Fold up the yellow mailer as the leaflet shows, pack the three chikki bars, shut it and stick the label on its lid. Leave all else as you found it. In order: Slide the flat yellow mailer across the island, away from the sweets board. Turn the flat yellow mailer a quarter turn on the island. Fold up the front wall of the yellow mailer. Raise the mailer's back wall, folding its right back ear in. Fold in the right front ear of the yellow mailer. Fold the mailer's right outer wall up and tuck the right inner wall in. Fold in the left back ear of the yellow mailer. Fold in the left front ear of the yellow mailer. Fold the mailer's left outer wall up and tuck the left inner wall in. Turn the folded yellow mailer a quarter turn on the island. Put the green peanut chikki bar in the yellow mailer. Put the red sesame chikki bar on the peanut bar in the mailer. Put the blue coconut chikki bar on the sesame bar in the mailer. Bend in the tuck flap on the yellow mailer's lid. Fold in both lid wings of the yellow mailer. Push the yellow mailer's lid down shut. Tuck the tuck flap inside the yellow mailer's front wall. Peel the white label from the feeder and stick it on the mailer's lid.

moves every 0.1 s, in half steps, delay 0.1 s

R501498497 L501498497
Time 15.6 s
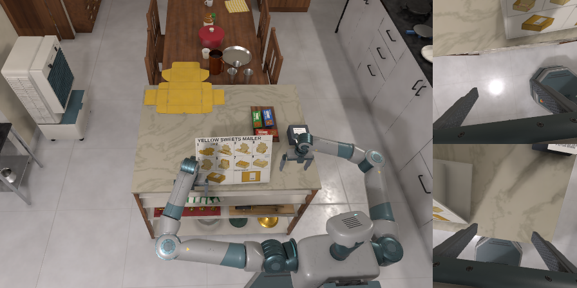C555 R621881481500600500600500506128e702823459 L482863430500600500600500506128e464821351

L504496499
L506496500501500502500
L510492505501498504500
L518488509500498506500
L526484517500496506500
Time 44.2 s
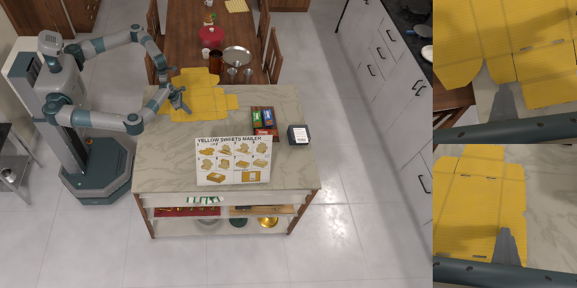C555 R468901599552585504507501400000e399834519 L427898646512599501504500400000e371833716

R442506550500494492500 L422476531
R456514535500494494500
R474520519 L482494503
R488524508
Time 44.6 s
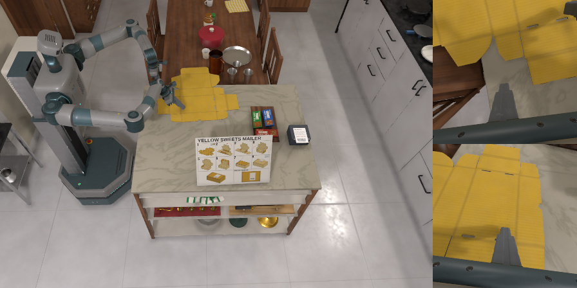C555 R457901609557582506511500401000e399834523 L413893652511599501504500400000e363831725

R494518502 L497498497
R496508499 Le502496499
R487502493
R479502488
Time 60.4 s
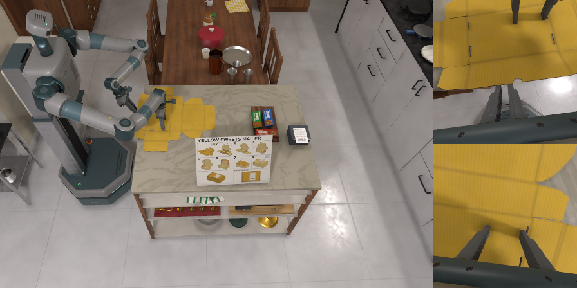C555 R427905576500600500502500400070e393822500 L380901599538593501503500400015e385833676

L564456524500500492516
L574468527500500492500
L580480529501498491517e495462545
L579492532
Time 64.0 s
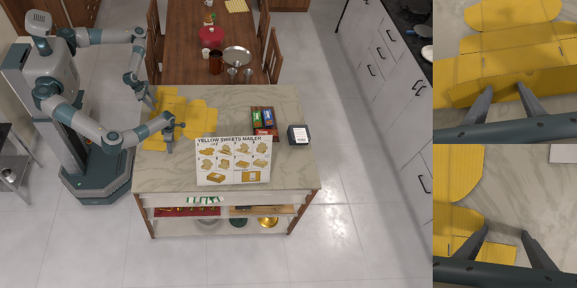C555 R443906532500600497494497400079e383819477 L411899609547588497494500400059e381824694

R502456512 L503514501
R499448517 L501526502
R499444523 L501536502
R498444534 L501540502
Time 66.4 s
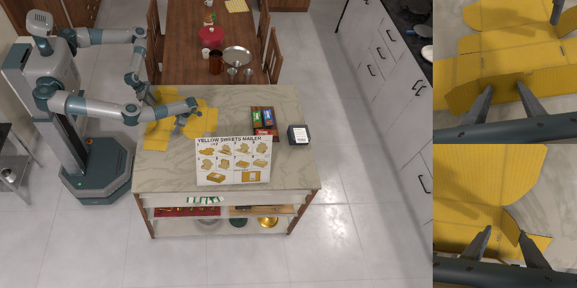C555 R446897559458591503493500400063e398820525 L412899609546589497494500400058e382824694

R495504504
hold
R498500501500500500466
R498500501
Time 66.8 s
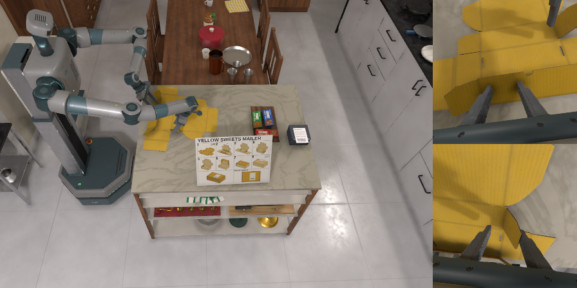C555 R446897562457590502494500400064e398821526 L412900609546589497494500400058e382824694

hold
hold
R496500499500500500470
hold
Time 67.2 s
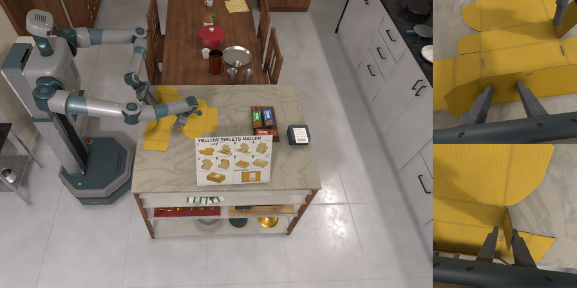C555 R446897562457590502494500400030e398821527 L412900609546589497494500400058e382824694

hold
hold
hold
hold
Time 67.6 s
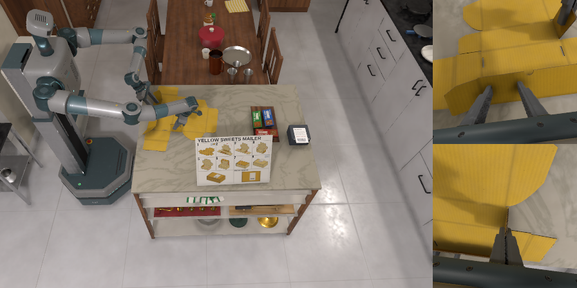C555 R446897562457590503493500400002e398821526 L412900609546589497493500400059e382824694

R495498497499500490500
R493496498498500480500
R489494497497498471500
R486492496497498463500
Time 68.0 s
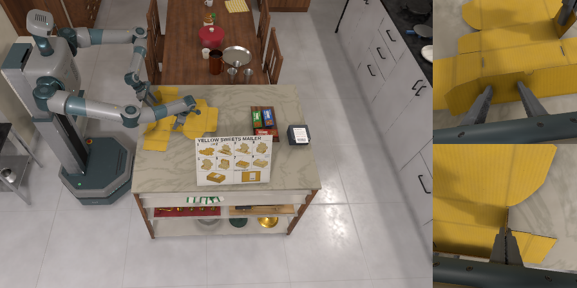C555 R445897562463593503493500400002e397820520 L412900609546589497493500400059e382824694

R484492497497498457500
R480492498496500453500
R479492498495500451500e479474412
R479492498495500451500
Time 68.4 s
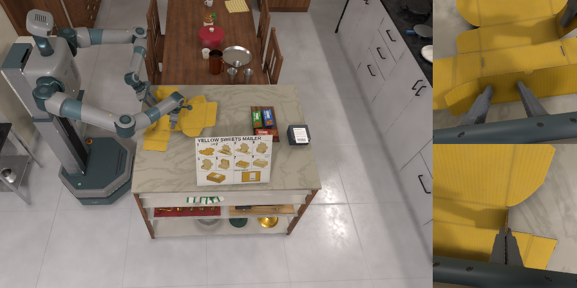C555 R443896562487599501493500400002e394817502 L412900609546589497493500400059e382824694

R477494499497498451500 L497512503
R477496499497498451500 L503494510
R477496499497498451500 L512468517
R477498501495498451500 L498444515e502458514
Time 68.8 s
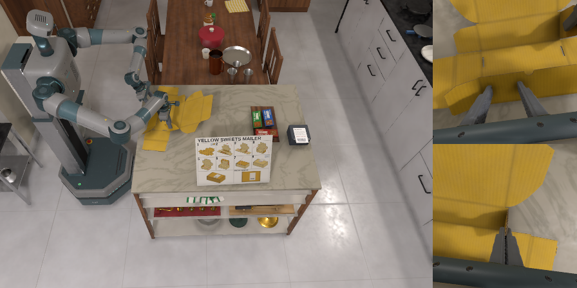C555 R440895562517599499493500400002e390814490 L412899609545589497493500400060e382824694

R476500503495496451500 L478428509e506450511
R476502503495496449500 L467430508496492508500
R476504503495496449500 L478440515489480518491
R476506503495498451500 L493452525485472526500
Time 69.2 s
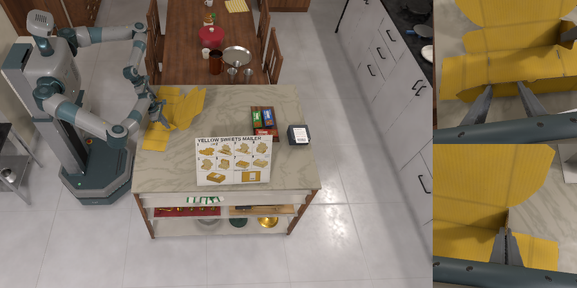C555 R437895562544590497493500400002e388815484 L410888611543590497495499400059e382817696

R480508502496498453500 L505462530482468529500
R484506503495498464500 L510470531480466529500
L511478530480466529500
R492504502498498492500 L515488529480466529500
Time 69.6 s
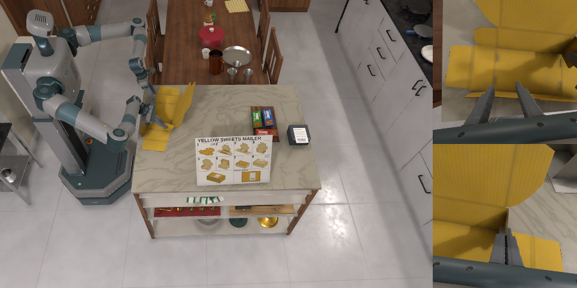C555 R435896562564577496493500400002e386822483 L411883615530595494512490401050e379813703

L517494528480466529500
R496502501 L519498528480466529500
L521498527480466529500
L521500527480466529500
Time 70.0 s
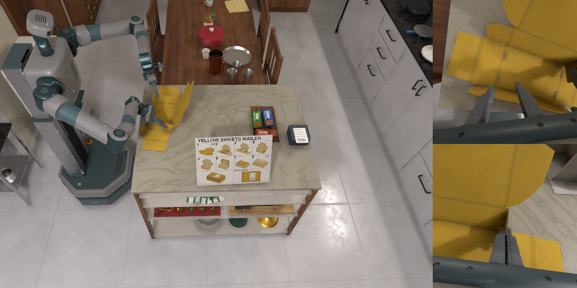C555 R434896562567574496493500400002e386823483 L414881620515598488533483407050e376814708

L521500527480466529500
L521500527480466529500e486508517
L523496526480468529500e488510514
L523496526480468529500
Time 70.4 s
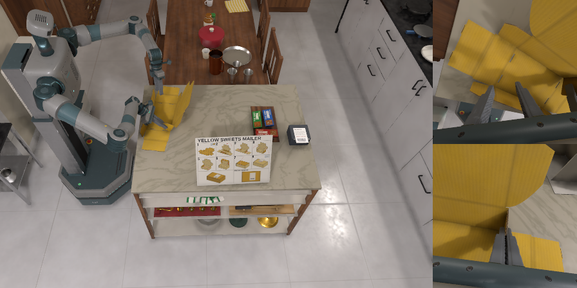C555 R434896562567574496493500400002e386823483 L417882624501598478554481418050e373816712

L523498526480466529500
L522498524480466529500
L524496524479466527500
L526496521479466527500
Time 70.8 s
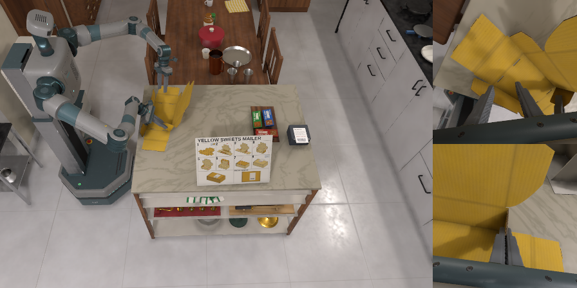C555 R434896562567574496493500400002e386823483 L422881629488593465573484434050e371819714

L526498521480466529500
L529500518480466529500
L532502515482466529500
L535504512482466529500
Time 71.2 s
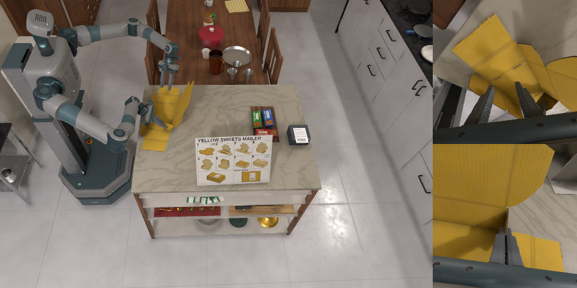C555 R434896562567574496493500400002e386823483 L427881633481585451587491451050e370822715

L538506509482466529500
L540510506480466529500
L544508505479466527500
L544508505479466527500
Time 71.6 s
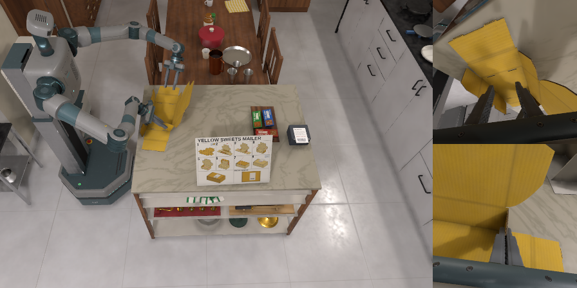C555 R434896562567574496493500400002e386823483 L434883634478576438595503470050e371826712

L544508505482466529500
L544508505482466529500
L544508505482466529500
L544508505480466529500
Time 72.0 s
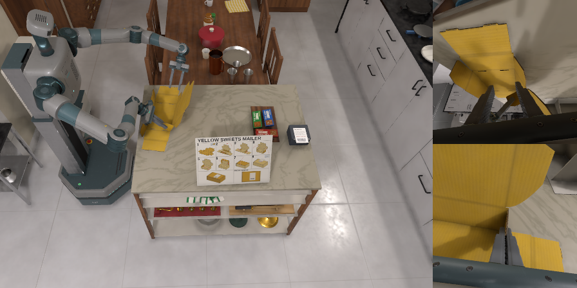C555 R434896562567574496493500400002e386823483 L441884635479564426598517487050e373831707

L543508503479466527500
L538518486481472527500
L528528462481478525500
L509540430485492517500
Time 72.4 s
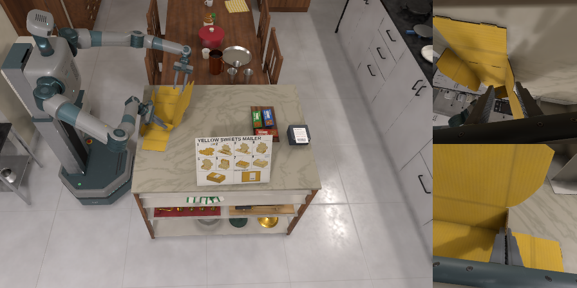C555 R434896562567574495493500400002e386823483 L449887635483552416594533502050e375835700

L492550406488504510500
L481550401490512503500
L479542412494514502500
L483528440
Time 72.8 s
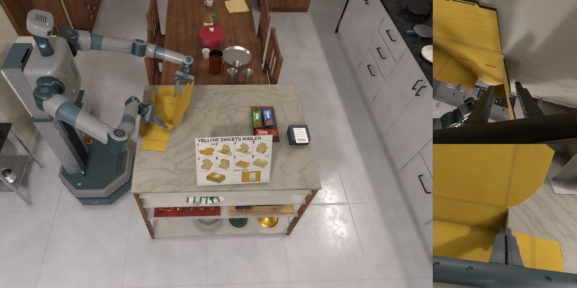C555 R434896562567574496493500400002e386823483 L448895621479544413592539497050e379841686

L488514468
L493504490499502498500
hold
hold
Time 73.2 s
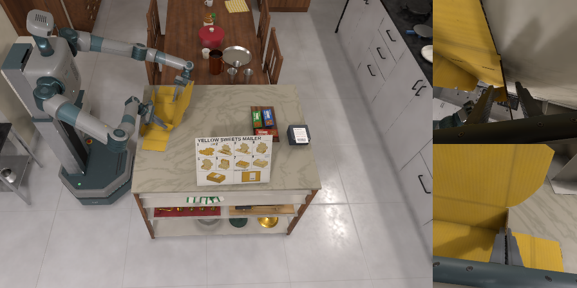C555 R434896562567574496493500400002e386823483 L447898615476544413592539494050e381843678

L495496497500500500460
L495496497500500500460
L496496499500500500460
L496498499500500500488
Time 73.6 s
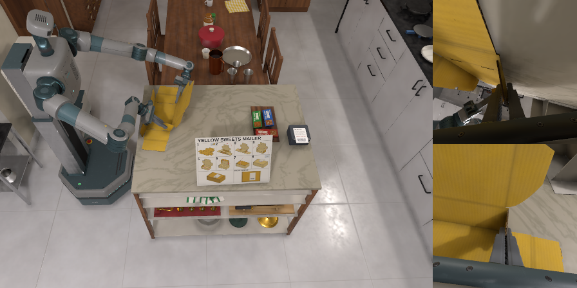C555 R434896562567574496493500400002e386823483 L447898615476543413592539494012e381843678

hold
hold
hold
R498502501499500504528
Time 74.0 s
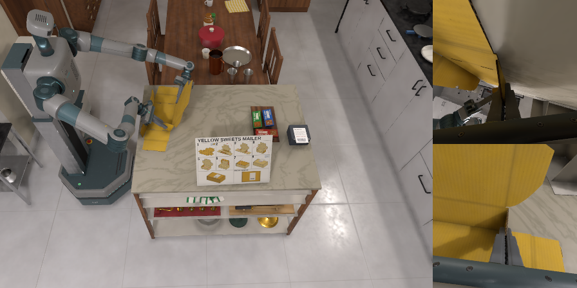C555 R434896562568574496494500400002e386823484 L447898615475543413591540493003e382843676

hold
hold
R498498501 L496498501
R486500509501500502515 L494498502501498491500e496500520
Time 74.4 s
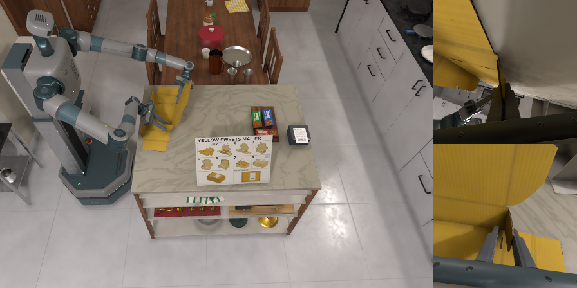C555 R434896562566575495493500400030e386823484 L447898615475543413592540493003e382843677

R456508533501502504500 L489496499500500479500
R435514554500502506500 L485496498500500466500
R451512566 L484496501498500459500
R487506565 L482496502499500456500e456518585
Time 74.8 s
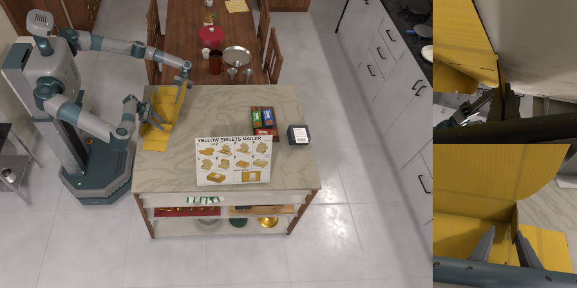C555 R428898568564576495493500400045e387825488 L446897614480545413596529493003e378844685

R518502557 L484496501498500454500
R536502547 L485498500498500461500
R544498534 L489498499500502473500
R545498522
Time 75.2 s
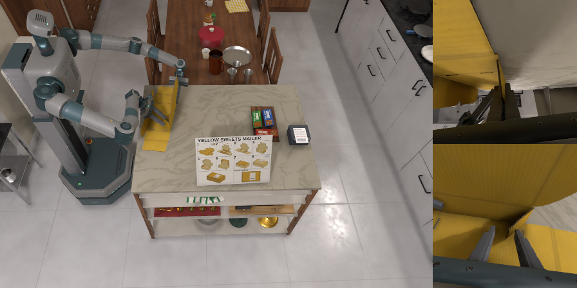C555 R430899577564577495492499400045e391827498 L444897615491547412600506493003e370848699

R539498511 L495498497
hold
R493498498 L497498497501500497500
R464492486501500502500
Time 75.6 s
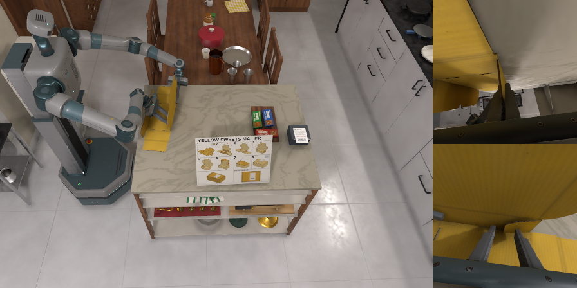C555 R436899579564577495492499400045e392826501 L443897615492547412600502493003e369848701

R442480464501500510500
R440464448502500518500
R454446445503500530500 L497498499
R468436451504500539500
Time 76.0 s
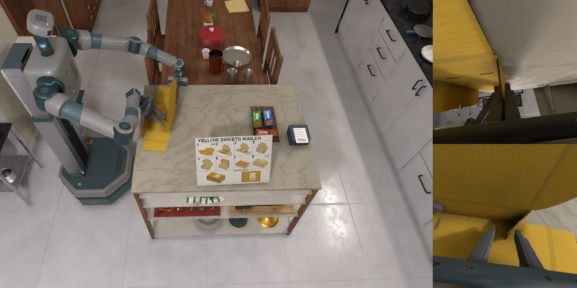C555 R428895574559581495493500400045e391825496 L443897615493547412600502493003e368848701

R475430455507498542500
R471436455511498543460
R458454446522496537460
R447472437531496532471
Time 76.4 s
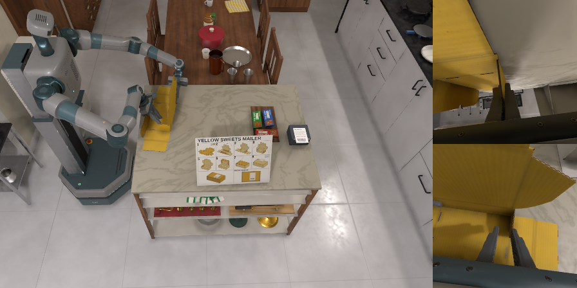C555 R424885566539592500493502400013e388814484 L443897615493547412600502493003e368848701

R438486429536496528500
R435492428538496526500
R435494428538494526500
R434500431539494523500
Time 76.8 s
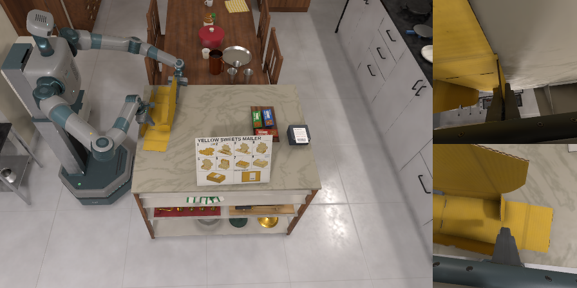C555 R414883555524595519494521402000e375813464 L443897615493547412600502493003e368848701

R433516433540494521500
R430532436541494518500
R428554439543492516500
R425562448540492513500
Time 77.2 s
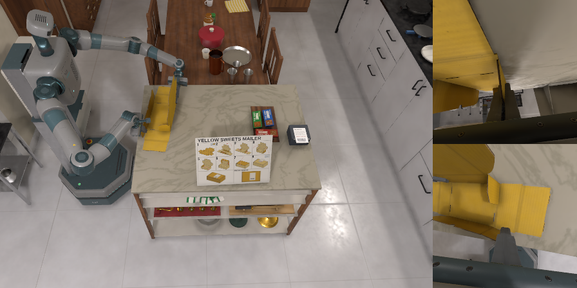C555 R403886544511590541494542410000e355815445 L443897615493547412600502493003e368848701

R414560474526494511500
R408546508513496508500
R418528551497498505500e514518512
R444514583490498503500e560522538
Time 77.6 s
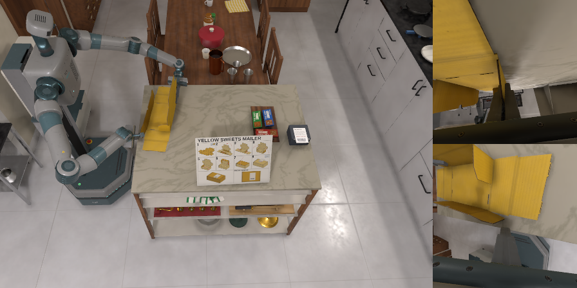C555 R389896541504584555494555417000e339819436 L443897615493547412600502493003e368848701

R491502599490500501500
R535496585498500501500
R567492533515500500500
R584490488527500500500
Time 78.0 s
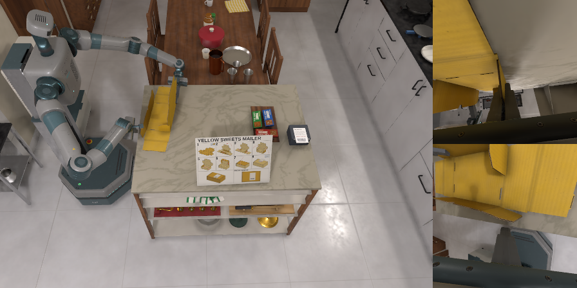C555 R388897555503586552494552415000e350823443 L443897615492547412600502493003e369848701

R591488476529500497500
R592488494
R588496527505502496500
R576502554494502500500
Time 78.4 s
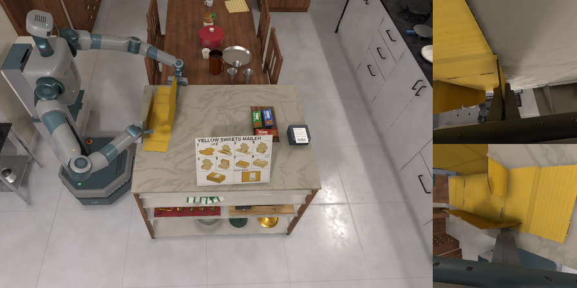C555 R401896552503578562494562422000e350824443 L443897614494547412600502494003e368849701

R556508577487502500500e589508575
R531510587485500500500e585504576
R506512586487500498500
R484512583489500499500
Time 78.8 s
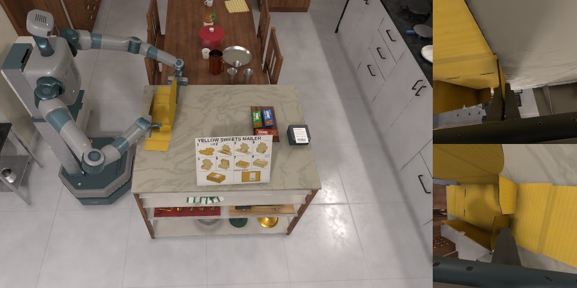C555 R412897562503581558493558419000e362826453 L444897615494547412600502494003e368849702

R465508570
R454506554
R453504538
hold
